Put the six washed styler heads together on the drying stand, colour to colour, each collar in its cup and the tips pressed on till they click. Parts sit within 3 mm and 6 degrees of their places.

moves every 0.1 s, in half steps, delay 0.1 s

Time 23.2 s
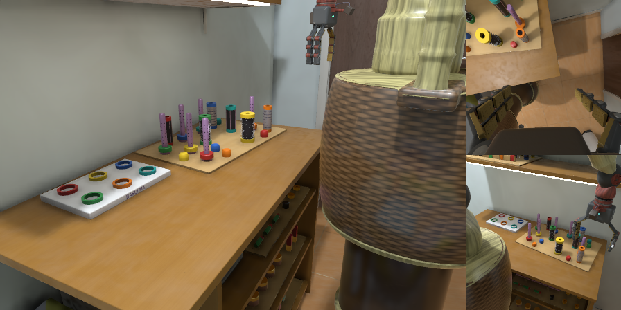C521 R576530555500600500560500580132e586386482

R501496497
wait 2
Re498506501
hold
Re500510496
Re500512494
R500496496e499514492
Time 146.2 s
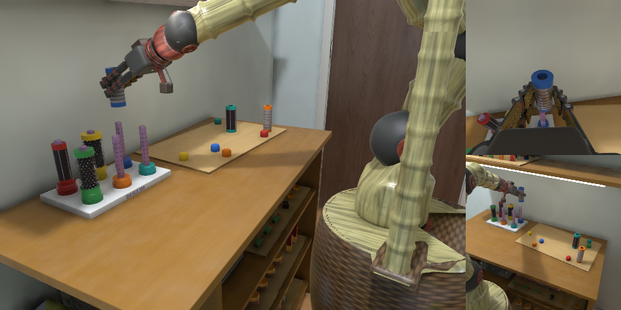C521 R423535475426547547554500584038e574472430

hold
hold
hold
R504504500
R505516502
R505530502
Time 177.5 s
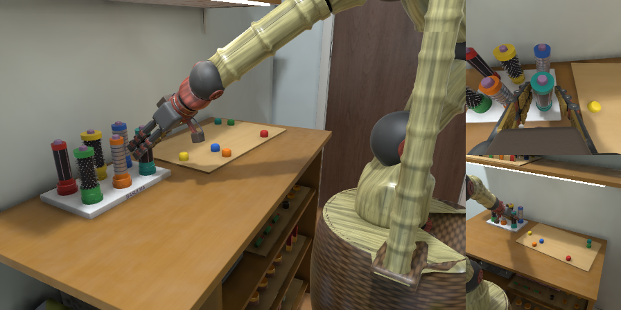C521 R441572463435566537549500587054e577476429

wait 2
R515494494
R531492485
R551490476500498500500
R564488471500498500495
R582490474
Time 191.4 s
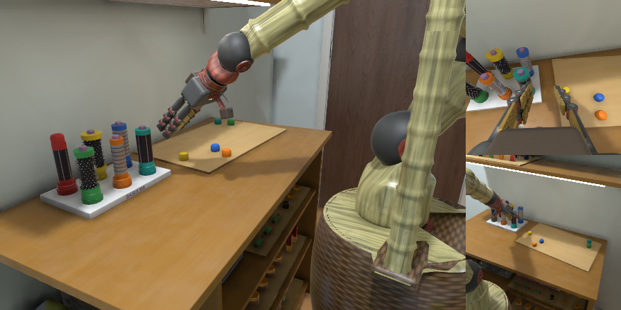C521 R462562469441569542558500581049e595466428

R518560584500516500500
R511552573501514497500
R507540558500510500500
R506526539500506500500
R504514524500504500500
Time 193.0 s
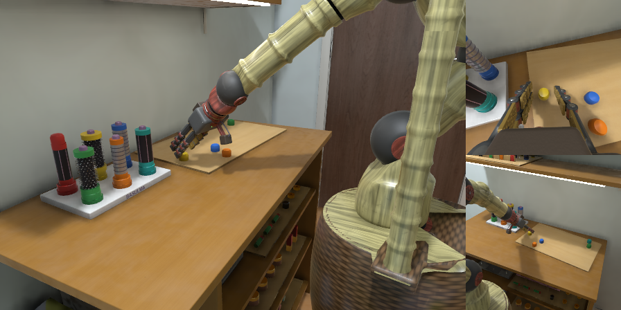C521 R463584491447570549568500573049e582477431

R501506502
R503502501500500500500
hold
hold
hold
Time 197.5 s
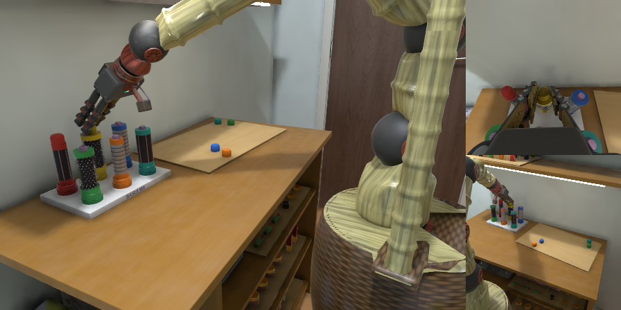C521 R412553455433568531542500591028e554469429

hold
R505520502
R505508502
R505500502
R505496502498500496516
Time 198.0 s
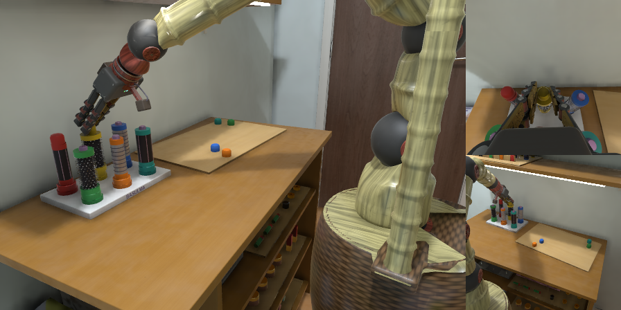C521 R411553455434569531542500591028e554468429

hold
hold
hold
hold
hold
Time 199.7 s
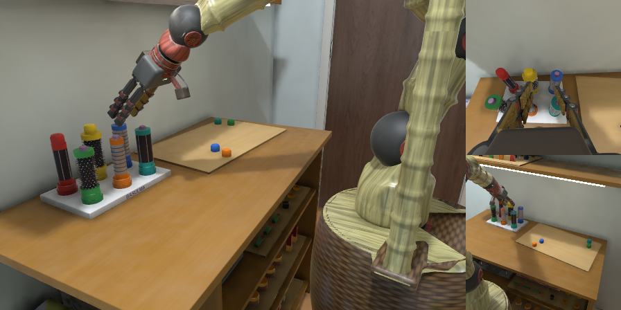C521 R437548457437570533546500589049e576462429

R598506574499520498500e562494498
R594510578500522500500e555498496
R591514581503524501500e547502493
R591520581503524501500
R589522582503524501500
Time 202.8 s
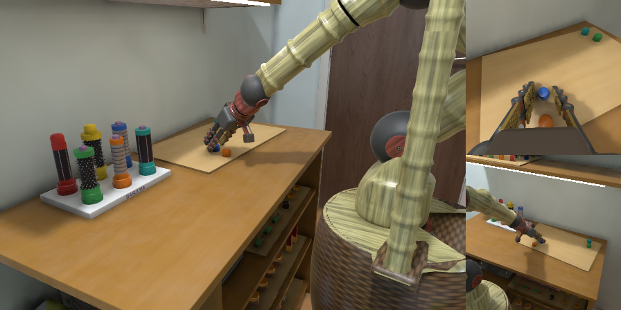C521 R485587510458569558581500558031e590480429

hold
hold
hold
hold
hold
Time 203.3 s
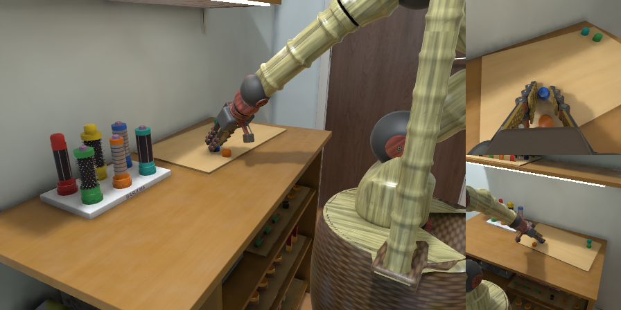C521 R485587510458569558581500558028e590479429

R501484493
R498468486
R489444468503496501500
R480428452503494503500
R469416441503492503500
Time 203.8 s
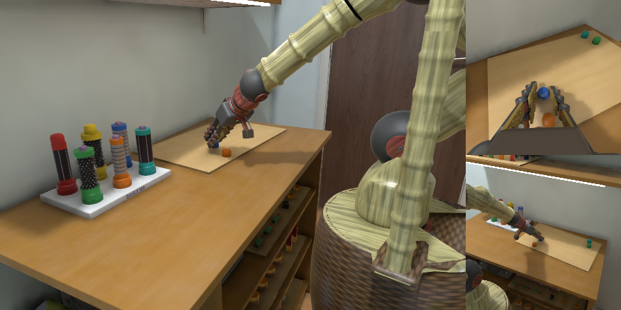C521 R484581507457569559581500559028e593477428

R460416436501492502500
R446422434500490500500
R435430434497490499500
R427440435497490497500
R423446435497490497500
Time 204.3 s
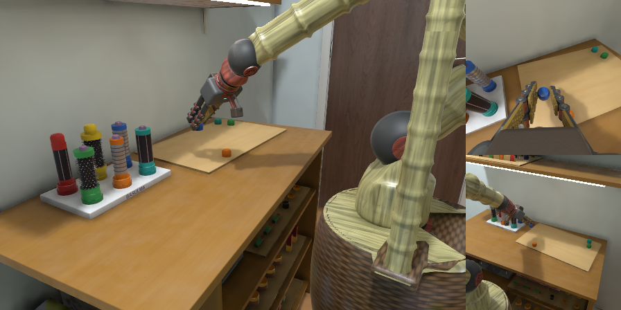C521 R473561491453568556576499565028e596470427

R417452437497490499500
R412454441496488500500
R406464451497488499500
R399472462498490501500
R396484474499492503500
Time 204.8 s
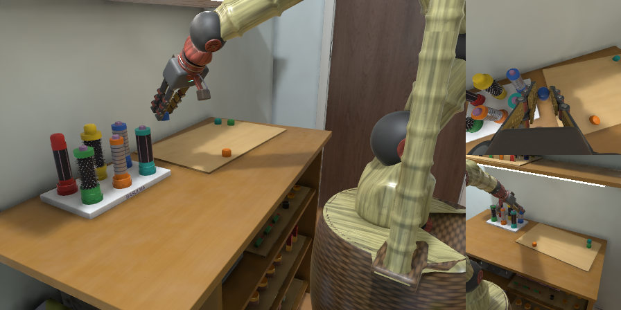C521 R451550476450570550570499571028e582465429

R396488485502492504500
R412494498502494504500
R431496505
R455498512
R475498513
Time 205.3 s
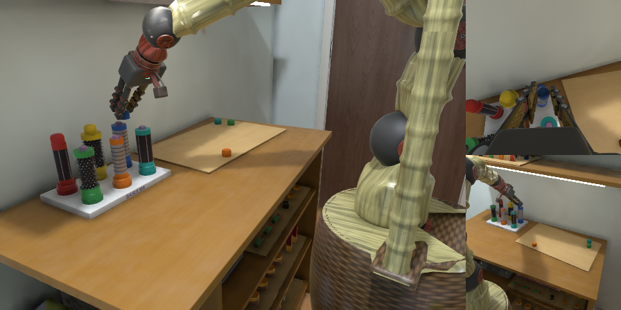C521 R426549472447570548567499574028e562468431

hold
R500494504
hold
R503496501
hold
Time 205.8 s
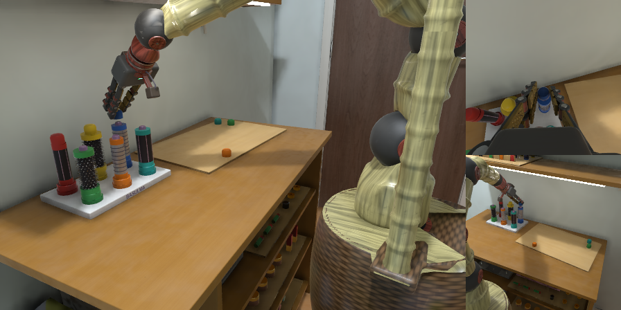C521 R422549474447570548567500575028e559469431

R504500500
R504504500
R503506501
R503508501
R503510501
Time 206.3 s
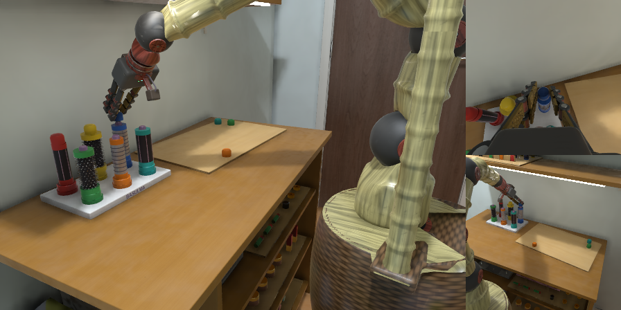C521 R422550474447570548567500575028e559469431

R504512500
R504514500
R504518500
R503520501
R503526501
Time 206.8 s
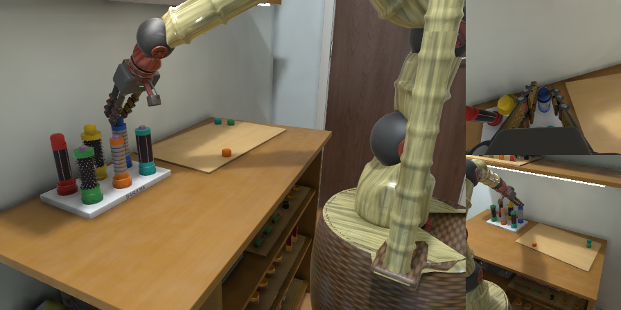C521 R423553474446569548567500575028e558470431

R503528501
hold
R503528503
hold
hold
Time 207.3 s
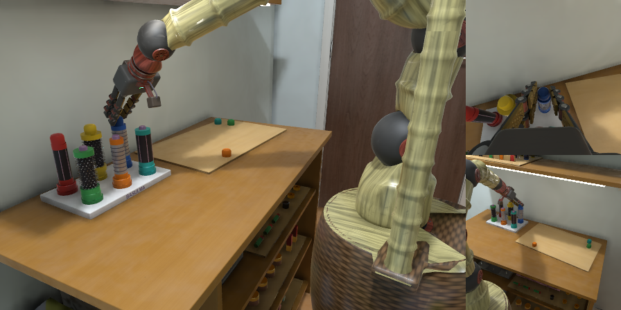C521 R422553474445568549567500575028e558471431

hold
R504516500
R505506502
R503500503
R505498502498500496516
R506496500499500498500
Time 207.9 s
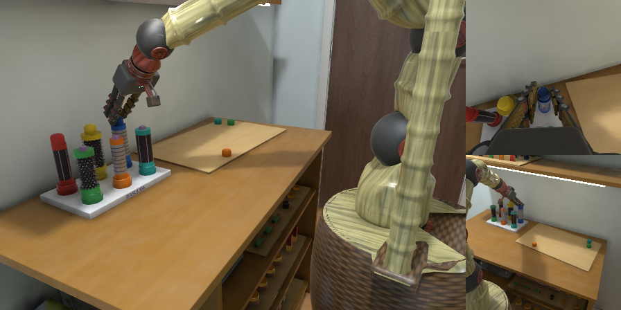C521 R422553474446569548567500575028e558470431

hold
hold
hold
hold
hold
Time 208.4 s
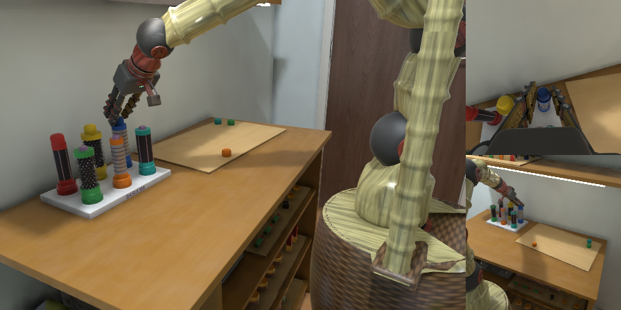C521 R423553474447570548567500575036e558470431

hold
hold
hold
R515494494
R531490487500498500500
R555484486
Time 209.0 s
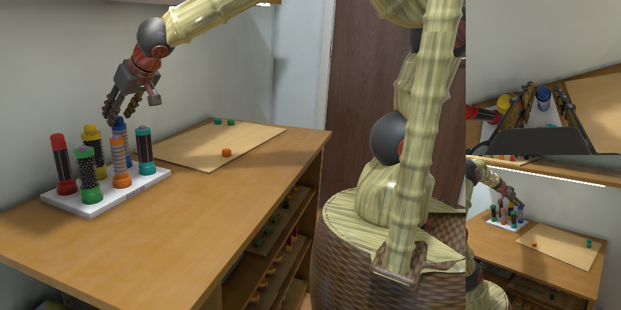C521 R424553473447570548567500575044e559470431

R574484495498500501505
R591486514497504499500
R604490535499506498500
R604492552498510496500
R603496563498512496500
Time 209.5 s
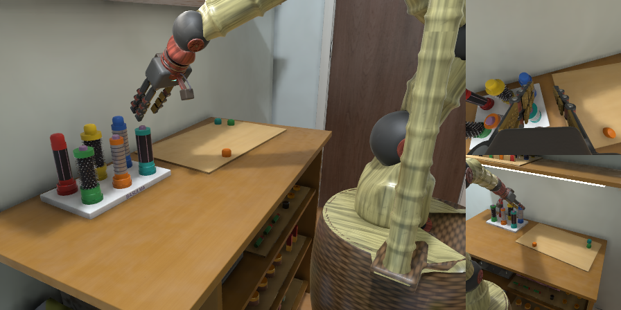C521 R445550476447570548568500574045e576466430

R594500573498514496500
R591504581498514496500
R582508587497514497500
R576512592497516497500
R567518598498516496500
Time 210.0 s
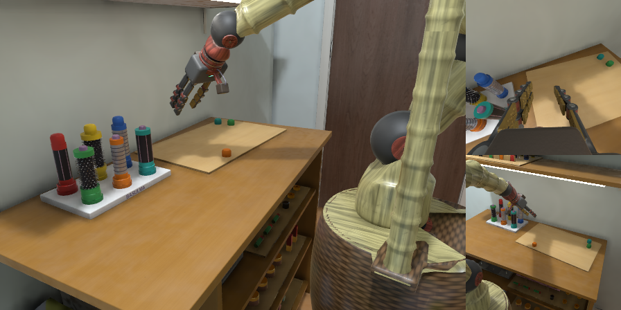C521 R467551495454572552575501566049e591464429

R562520602498514496500
R559522603498514496500
R557522604498514496500
R554524603497514497500
R552526604497514497500
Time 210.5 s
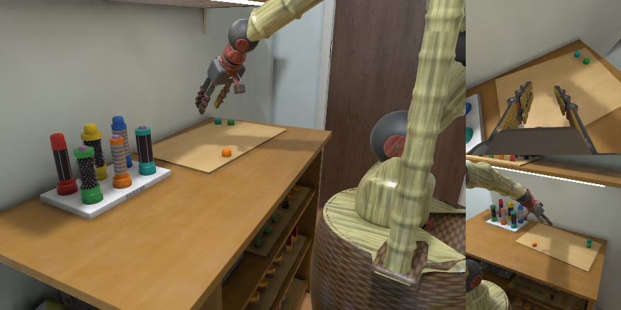C521 R482558521462575555583500556049e588463431

R551526605499514498500
R549526605499514498500
R547528606499514498500
R541528608500512500500
R535532609502510499500
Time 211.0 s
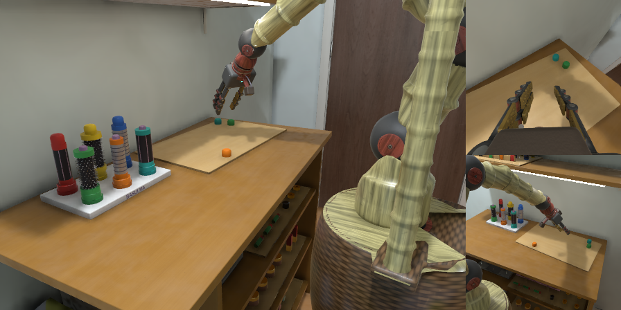C521 R494565547470577557588500547049e580463441

R529532611503510501500
R522532610504510500500
R516532606504508500500
R508528592504506500500
R503522575505504502500
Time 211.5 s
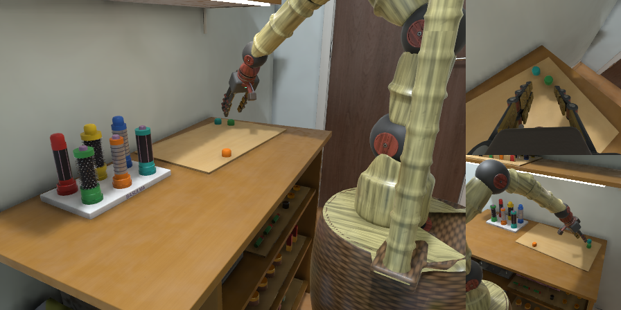C521 R499574575474576560592500540049e571468458

R499514548
R497506529503502501500
R497500512
hold
hold
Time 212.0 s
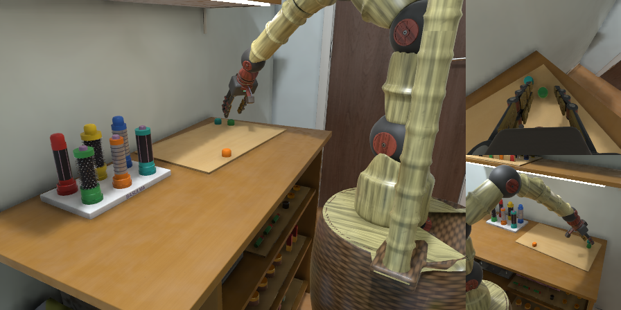C521 R499578585475575561592500538049e567473467

hold
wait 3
R499496498
hold
hold
R501498497
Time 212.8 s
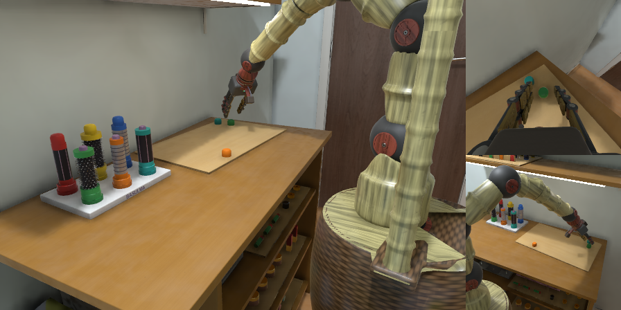C521 R499578585475575562592500538049e567473467

hold
R500500500
R499506503
R497516503
R498526505
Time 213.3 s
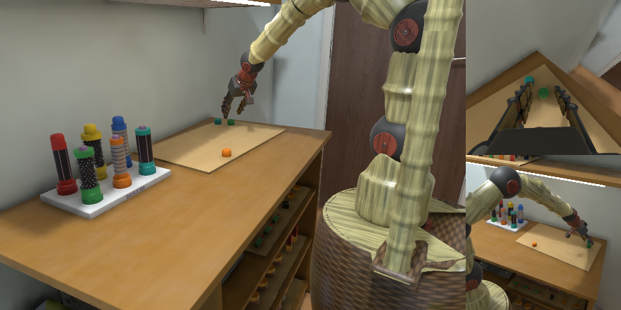C521 R498579585474575562592500538049e566474467

R497528508
R499526507
R498518505502500499467
R499510503
hold
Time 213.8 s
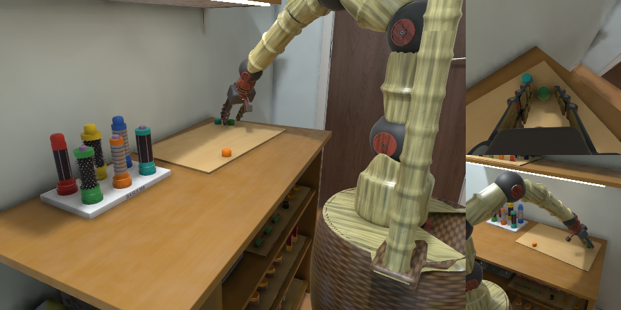C521 R497586587475575562592499538049e564478471

hold
hold
hold
hold
hold
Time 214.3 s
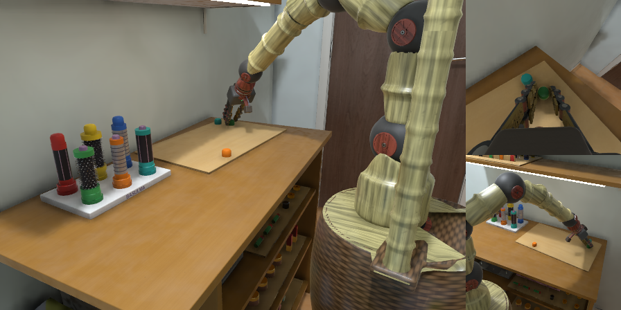C521 R497586587475574562592499538029e564479471

hold
hold
R505492485
R510486468
R510472437498496501500
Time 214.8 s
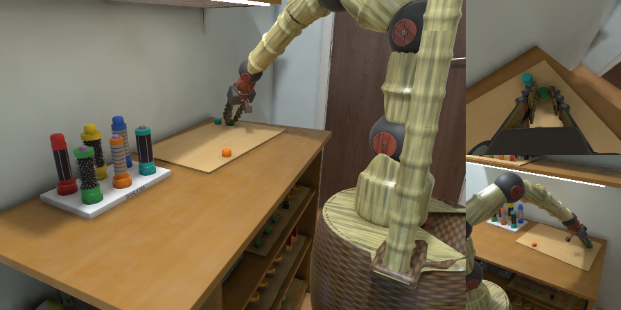C521 R498586586475574562592499538028e564479470

R507464413498494501500
R496460398497492499500
R487462391497490499500
R477462388497488499500
R473464390497486499500
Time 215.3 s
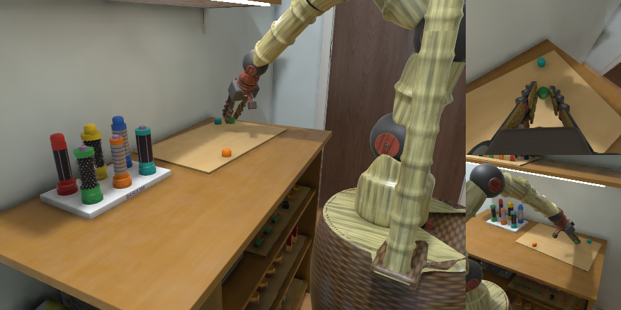C521 R497577563471575560590500544028e572471454

R469466389497484499500
R465466391497484499500
R463466392497482499500
R463466392497482499500
R461468391497482499500
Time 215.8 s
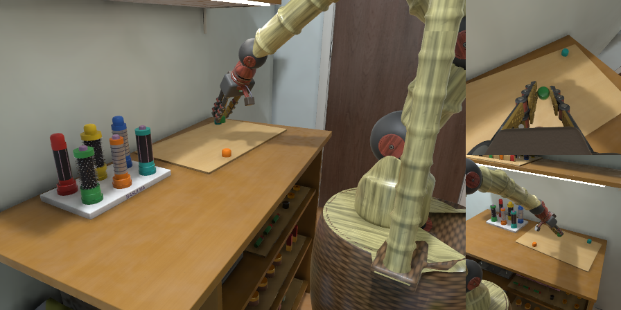C521 R489569535464575555583499556028e581466438

R459468392497480499500
R457470392498480501500
R457470392498480501500
R455468393498478501500
R455468393497478499500
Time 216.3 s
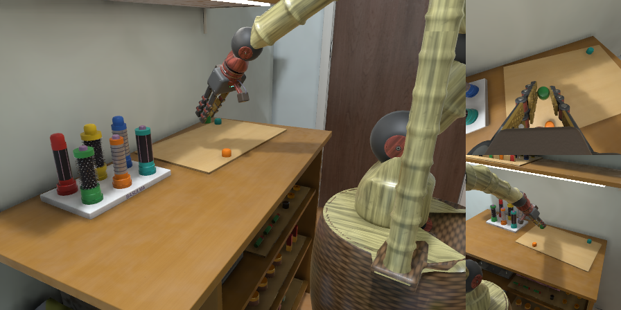C521 R478562508456575549573499568028e590464429

R455470393497478499500
R455470393498478501500
R453470394498476501500
R453470394498476501500
R449470395497478499500
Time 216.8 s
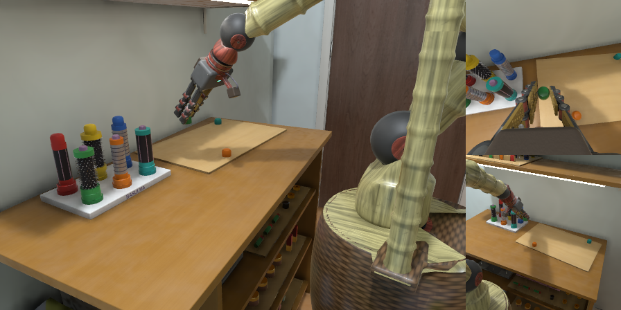C521 R466555481448576539559498581028e595462427

R448472396497478499500
R442474399498478501500
R438478400498478501500
R433482402498480501500
R430486406498482501500
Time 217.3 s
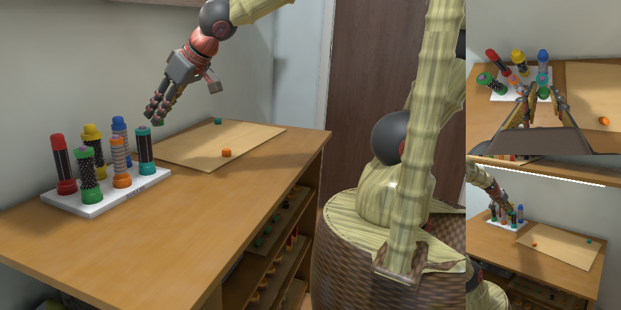C521 R452549455442576529544499590028e591461428

R425490410499482503500
R420492414499482503500
R416496420499484503500
R416500425502488504500
R426502438502490504500
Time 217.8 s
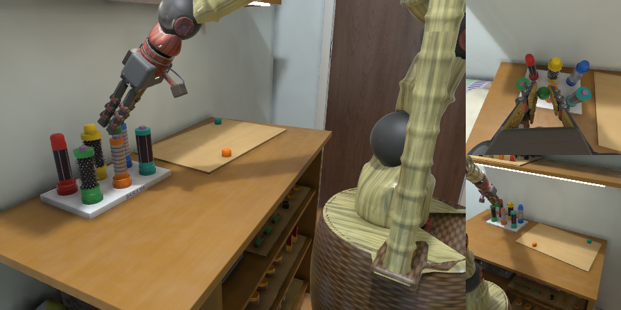C521 R432548434439576521531499595028e575461427

R440502449500492504500
R460498467499494503500
R474498480499496503500
hold
hold
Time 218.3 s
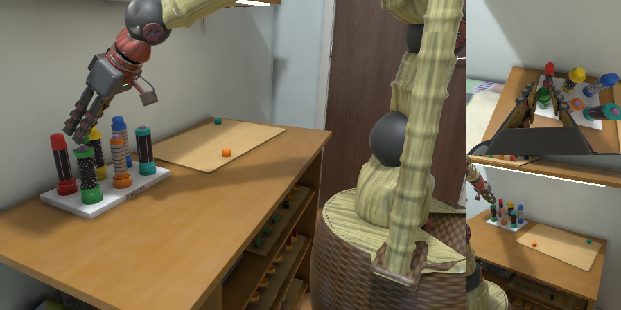C521 R419549424436575519527499596028e562464424

R503496501
hold
hold
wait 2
R505496502
hold
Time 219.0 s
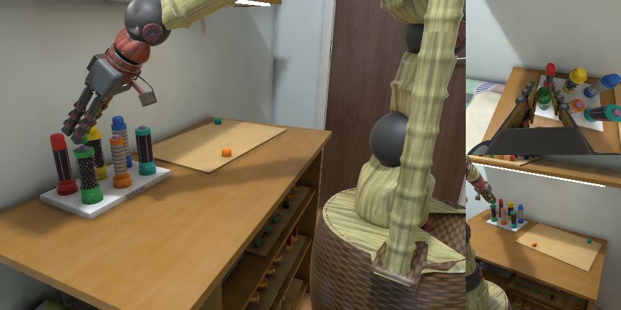C521 R419549424436575518526499596028e562464424

hold
hold
R504500500
R504504500
R504506500
R504506500
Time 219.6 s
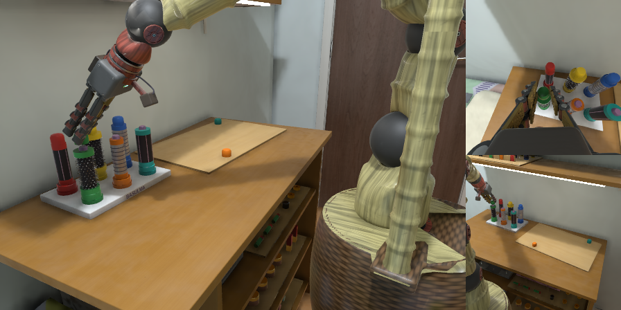C521 R420549424436575518527499596028e562464424

R504510500
R503514501
R502516499
R502516499
R504520500
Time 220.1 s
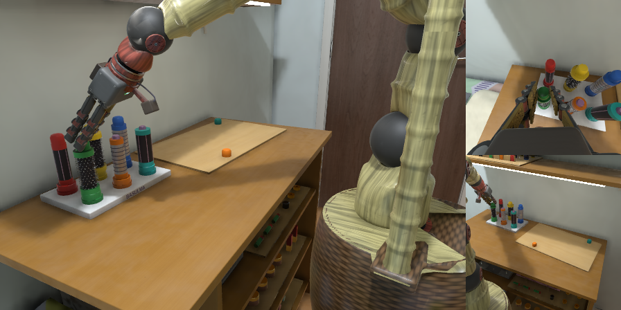C521 R419553424436574518526499596028e561465424

R503526501
R503528501
R503528503
hold
hold
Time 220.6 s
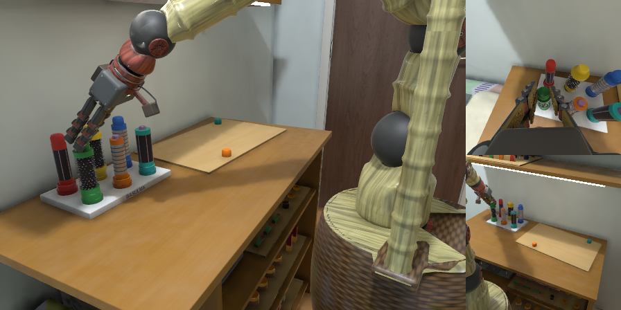C521 R420553424434573519526499596028e561466424

R505516502
R504504500
R503500501
R505496502500500496516
R507496501499500498500
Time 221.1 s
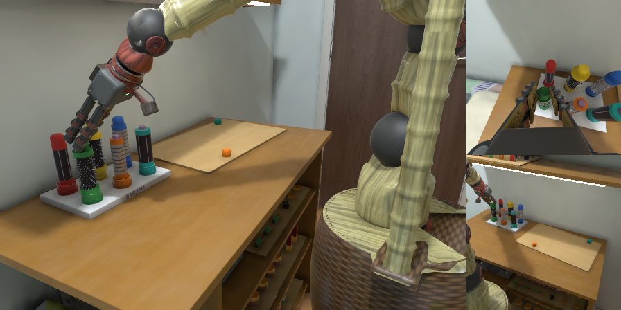C521 R419553424436574518526499596028e561465424

hold
hold
R503494501
hold
hold
